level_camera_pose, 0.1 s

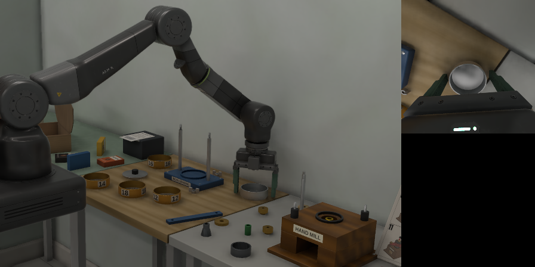R 175 641 1807, 0 100 0, 97 0 -26, 99. Base. Camera 658, 1 25 97, 100 -3 0
R544660702500600500597500474099 B500500500

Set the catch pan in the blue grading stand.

R544660702500600500597500474063
